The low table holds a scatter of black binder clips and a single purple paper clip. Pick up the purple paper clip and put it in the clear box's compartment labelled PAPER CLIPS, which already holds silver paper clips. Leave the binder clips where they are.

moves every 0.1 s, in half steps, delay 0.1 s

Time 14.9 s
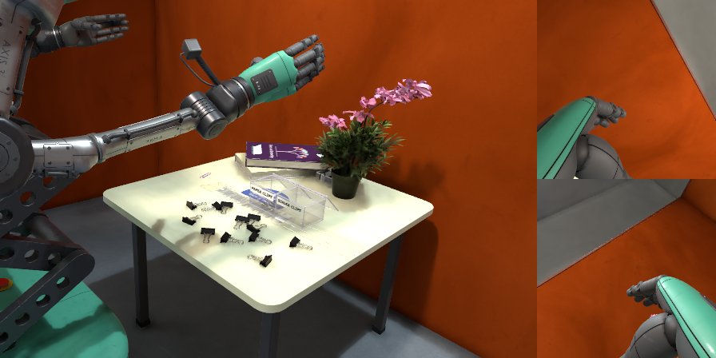C523 R511527465525482595585458469096t515488623i521606624m504606625r487607622l472604602e424550364 L394528565595484472475515404096t515512623i521394624m504394625r487393622l472396602e291519496

hold
R500508500 L500508500
R500528500499500502500e499520502 L500528500499500502500e499506509
R502548501e496540502 L502546501e499518513
R503560502e496552502 L503558502497500501500e500532512
R502550501500500500500e499548502 L502550501e502536508
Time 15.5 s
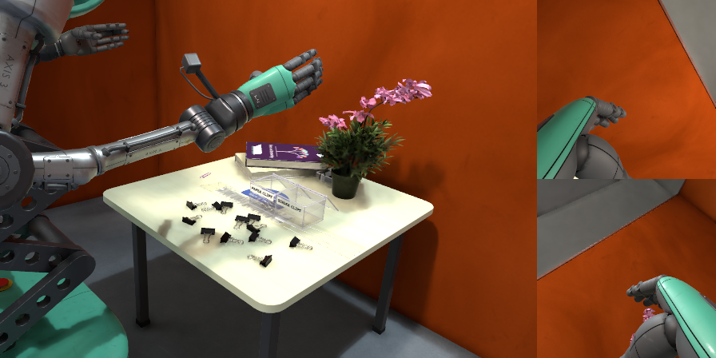C523 R511534465526484595586459470096t515488623i521606624m504606625r487607622l472604602e424553364 L394536565595485473475514404096t515512623i521394624m504394625r487393622l472396602e290521497

R498540499e499546502 L498542499e502534504
R497526498501500498500e495546504 L498526499501500498500e501532498
R498504499502500497500e494534506 L499506497504500498500e499520497
Le498506496
L498492499501500498500
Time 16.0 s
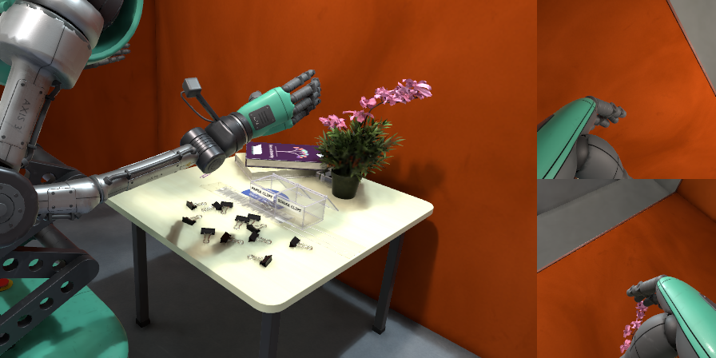C523 R511541465525483595585458469096t515488623i521606624m504606625r487607622l472604602e423565365 L395543565595484473475515404096t515512623i521394624m504394625r487393622l472396602e291529498

R498500499
hold
hold
R500502500i499500500m500496500
Ri497500500m500476497r500484501l500495502
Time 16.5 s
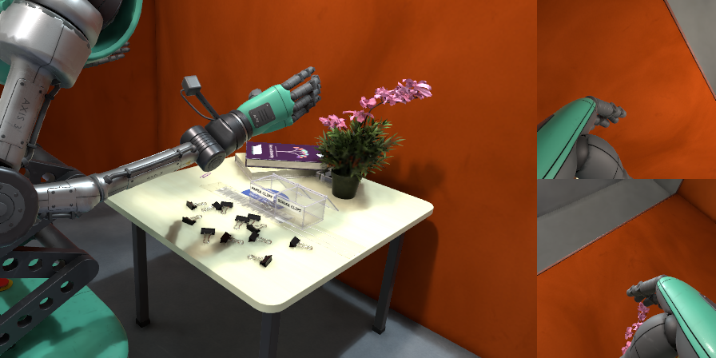C523 R511541465525483595585458469096t515488623i521606624m504606625r487607622l472604602e423565365 L394542565595484473475515404096t515512623i521394624m504394625r487393622l472396602e291528498

Ri496500500m501449480r500456492l502471507
Ri495500500m502445456r502438465l506442491
Rm502466457r503453448l507442463
Rm501488474r502479458l505467455
Rm500497492l501493467
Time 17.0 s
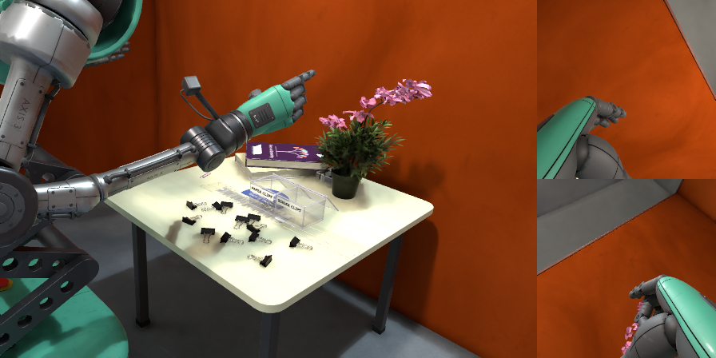C523 R511541465525483595585458469072t515488623i515605624m506545582r490541580l479540582e423565365 L394542565595484473475515404096t515512623i521394624m504394625r487393622l472396602e291529498

Rm500499495l500500489
Rr500500498l501500498
Rt500504501i500491502r500500496l500500498
R497504505498498496500
R491510513493494488500t500508501i500488501
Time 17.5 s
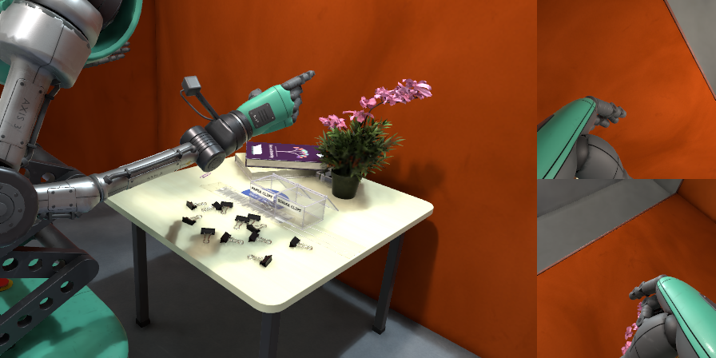C523 R511541465525483595585458470067t515490624i515600625m506544575r490540567l479539561e423565365 L394543565595484473475515404096t515512623i521394624m504394625r487393622l472396602e291529498

R485518523487490480500t500512500i500488494
R480524530483488475500t500512498i500489491
R480528535481486471500t500511493i501489484
R479528536480484468500t500511486i501489487
R478528538480484468500t500511485i501490492
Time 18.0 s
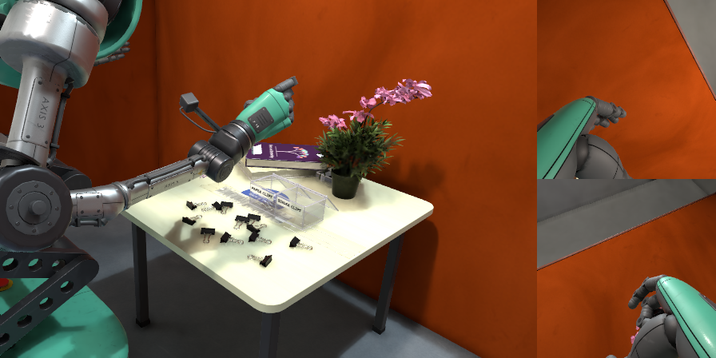C523 R506547472513492599577438484040t516507620i516580613m506544575r490540566l478539560e435563360 L394543565595484473475515404096t515512623i521394624m504394625r487393622l472396602e291529498

R476528537479484470500t501511489i501490498
R476528537479484470500t501512495i501495500
R479528536479484470500t501510498i501495500
R478528538479484470500t500503499i500497500
R476528537479486470500
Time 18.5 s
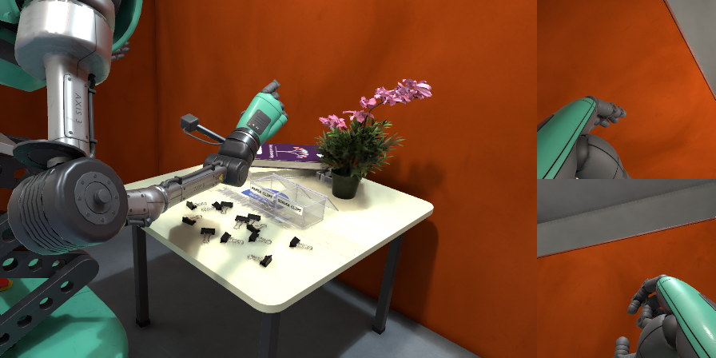C523 R499556482499508600557418507017t517524607i517569608m506544575r490540566l478539560e451561358 L394543565595484473475515404096t515512623i521394624m504394625r487393622l472396602e291529498

R476528537481486471500t500499500
R476528537481484471500t500503500
R478526538480484468500t501504500
R477526540480484468500t500502499i500497498m500500499l501500499
R475526539479484470500t501500500i500499500l501500500
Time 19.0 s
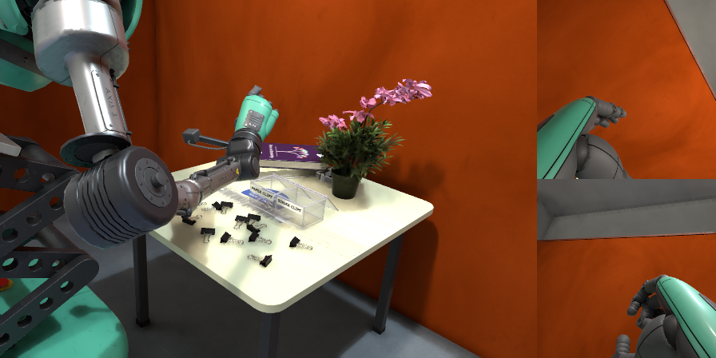C523 R492564492491526596530409528015t517526606i517567608m506544575r490540566l478539560e465558361 L394543565595484473475515404096t515512623i521394624m504394625r487393622l472396602e291529498

R475526539479486470500t500501499i500498499
R476526537479486470500t500501501i500501501
R476526537481486471500m500500501
R475524539481484471500i500501500
R474526540479484470500
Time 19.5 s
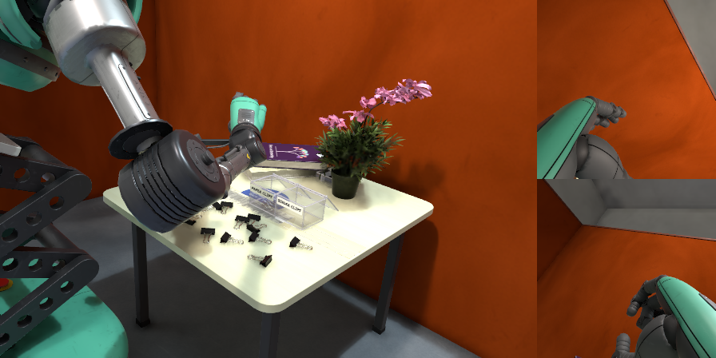C523 R486572502489546588500411546013t517527607i517567608m506543574r490540566l479539560e478555368 L394543565595484473475515404096t515512623i521394624m504394625r487393622l472396602e291529498

R474526540479486470500
R472526539479486470500
R472526539479484470500
R474526540479484470500
R474526540479484470500
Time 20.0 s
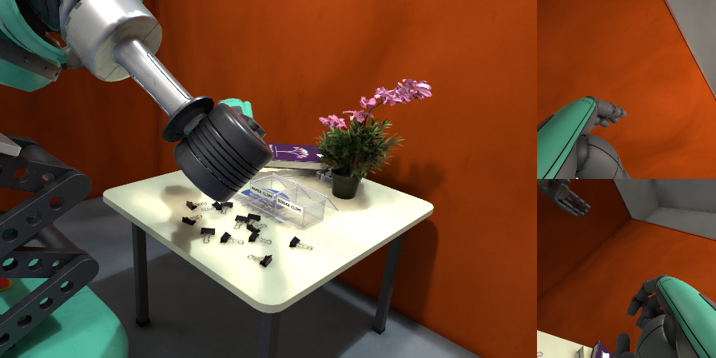C523 R479580512493563577470425559013t517527607i517567607m506543575r490540566l479539560e491549379 L394543565595484473475515404096t515512623i521394624m504394625r487393622l472396602e291529498

R471528541480484473500
R471534541477482476500
R474542540474478481500
R474548540472476484500
R474552540470476488500
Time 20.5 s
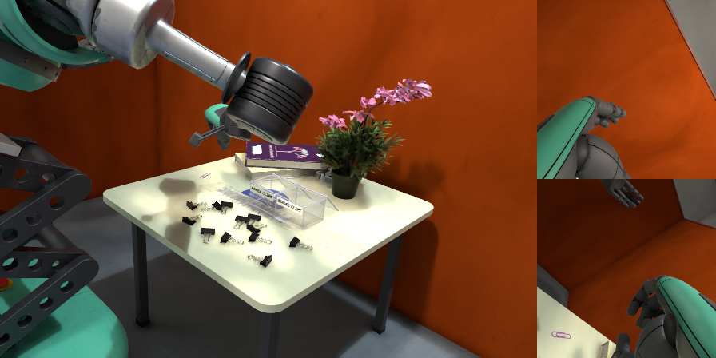C523 R472590522497578562445447564013t517527607i517567607m506543575r490540566l479539560e504536398 L394543565595484473475515404096t515512623i521394624m504394625r487393622l472396602e291529498

R474554540470476488500
R477554540472476489500
R475552539473476487500
R478544534476478489500
R484530525481484492500
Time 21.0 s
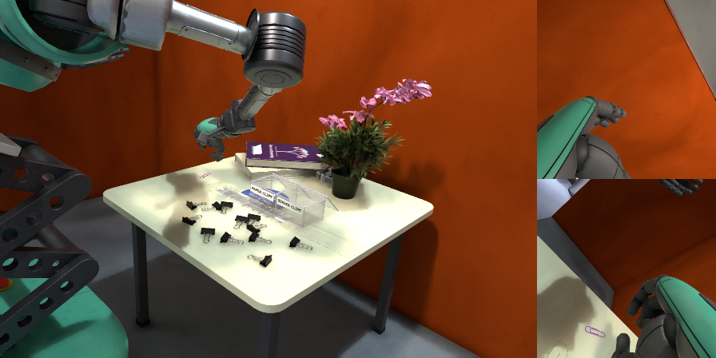C523 R466605531495592540427470561013t517527607i517567607m506543575r490540566l479539560e505523429 L394543565595484473475515404096t515512623i521394624m504394625r487393622l472396602e291529498

R490518515489492495500
R494508506
hold
hold
hold
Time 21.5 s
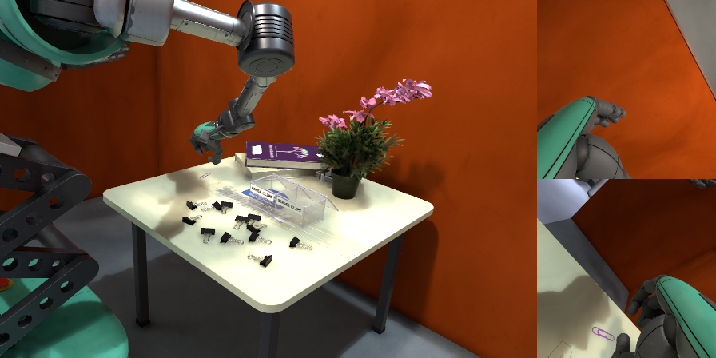C523 R464609534496594533423476559013t517527607i517567607m506543575r490540566l479539560e501520439 L394543565595484473475515404096t515512623i521394624m504394625r487393622l472396602e291529498

R501502503494500501500
R500508507489502502500
R499516513481504504500
R496524517472506506500
R496528521468506508500
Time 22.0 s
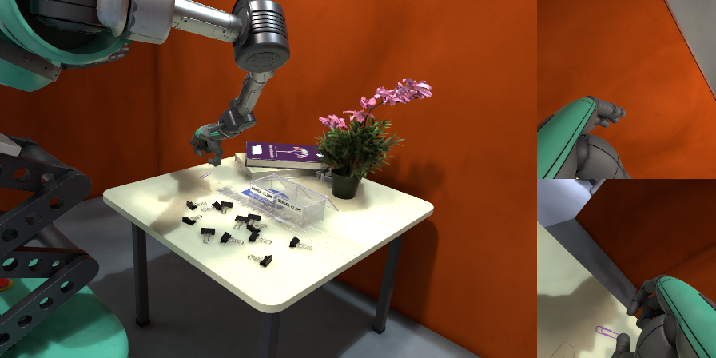C523 R464612535494597524424480562013t517527607i517567607m506543575r490540566l479539560e499519444 L394543565595484473475515404096t515512623i521394624m504394625r487393622l472396602e291529498

R498530522467506507500e447520556
R499532521468506505500e444536550
R498532518471506505500e442544541
R498532511481504504500e451544528
R498528506489502502500e463538517
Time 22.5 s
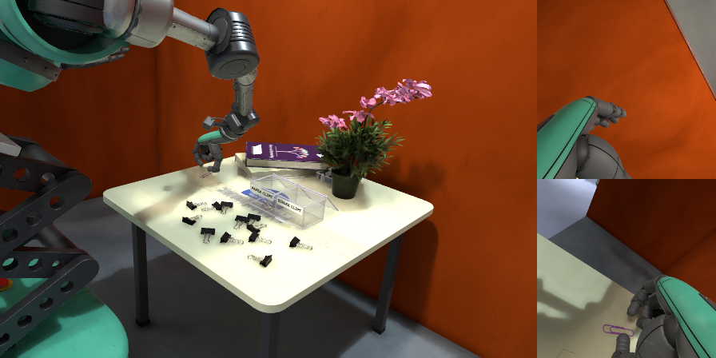C523 R463620539488599496428494570013t517527607i517567607m506543575r490540566l479539560e485525458 L394543565595484473475515404096t515512623i521394624m504394625r487393622l472396602e291529498

R501520503e478526505
R500514500e488516500
Re497506498
hold
hold
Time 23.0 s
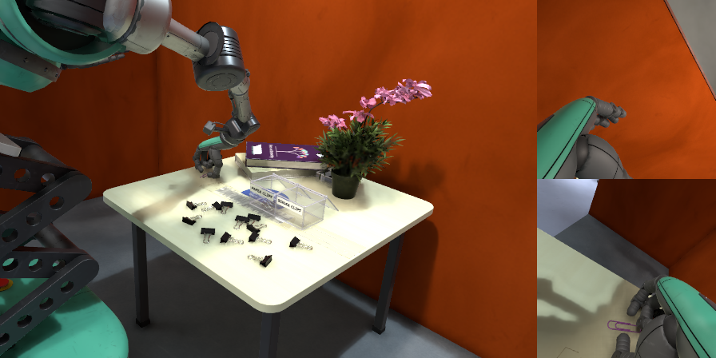C523 R463624539488599494429496570013t517527607i517567607m506543575r490540566l479539560e479532460 L394543565595484473475515404096t515512623i521394624m504394625r487393622l472396602e291529498

hold
R500500500
R500504500
R498506499
R498508499
hold
R498506499500500500500
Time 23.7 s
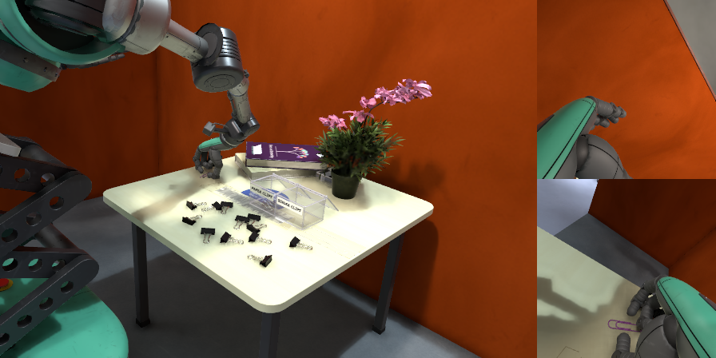C523 R463625539488599494429496570013t517528606i517567607m506543575r490540566l479539560e479532460 L394542565595484473475515404096t515512623i521394624m504394625r487393622l472396602e291529498

hold
Rt500499501
Rt500504500i500495500
hold
Rt500504501
Ri501495500
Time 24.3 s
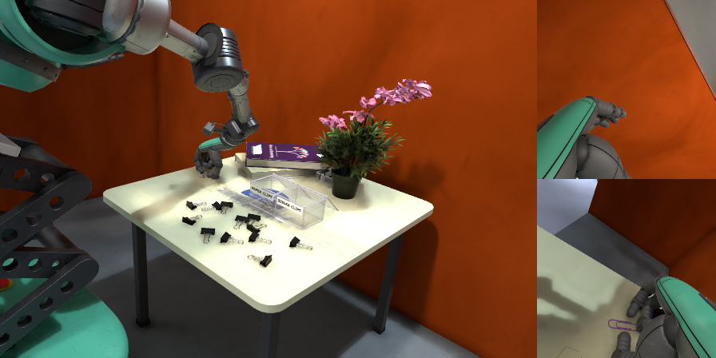C523 R463625539488599494429496570009t517530605i518564608m506543575r490540566l479539560e479532460 L394543565595484473475515404096t515512623i521394624m504394625r487393622l472396602e291529498

Ri501495500
Rt500502501i501495500
Rt500503501i500495500
Rt500503501i500495500
Rt500503501i500495500
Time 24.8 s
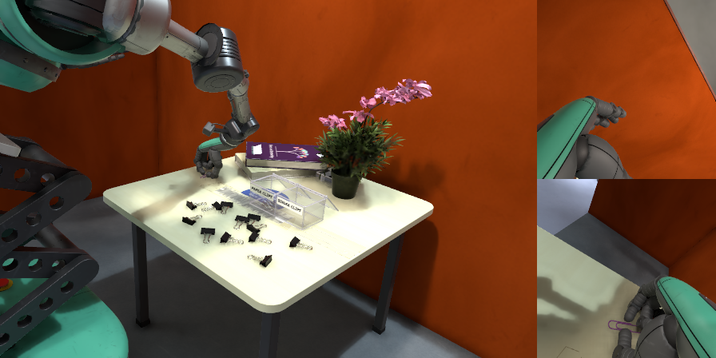C523 R463625539488599494429496570002t517533605i519557608m506543575r490540566l479539560e479532460 L394543565595484473475515404096t515512623i521394624m504394625r487393622l472396602e291529498

R498506499t500499500i500499499
Rt501502498i501497497m500500498r500501498l500501498
Rm500500497r500500497l501500497
Rt500503499i501496498m500500497l501500497
Rm500500497r500500497l501500497
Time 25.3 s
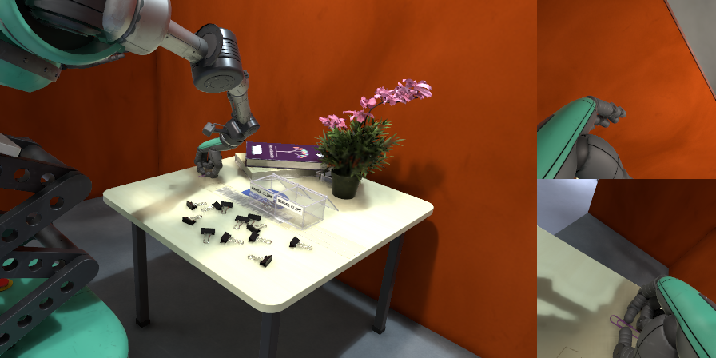C523 R463625540488599494429496570000t518535605i519555607m506543573r490540564l479539558e479533460 L394543565595484473475515404096t515512623i521394624m504394625r487393622l472396602e291529498

Rm500500497r500500497
hold
R498504499m500500497r500500497l500500498
R498502499
R498498499m500500497r500501498l500501498
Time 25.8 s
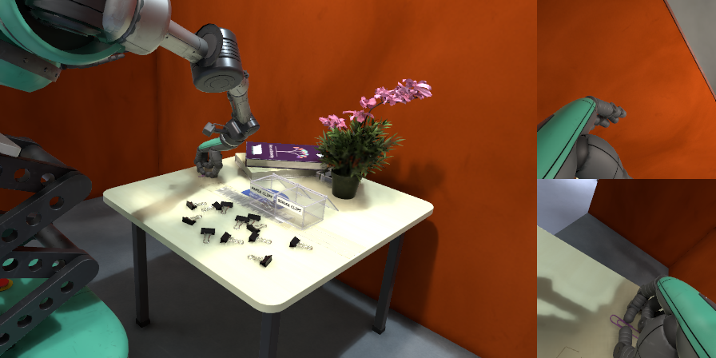C523 R463625540488599494429496570000t518535605i519556607m506544568r490540560l479539554e479533460 L394542565595484473475515404096t515512623i521394624m504394625r487393622l472396602e291529498

R502490497503502499500
R508478491509504497500e547474471
R518468483517506492500m500501499r500501499l500501499e571462453
R525462473525510490500e580456435
R527464465531514489500r500502499
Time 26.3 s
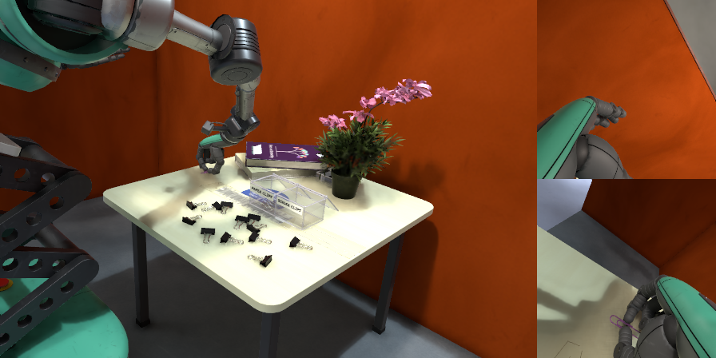C523 R466621537492600502431493572000t518535605i519555608m506544565r490541558l478541553e487528455 L394543565595484473475515404096t515512623i521394624m504394625r487393622l472396602e291529498

R530464465534514488500
R528468464533512490500
R529468466533512490500
R527468465532514487500
R527468465532514487500
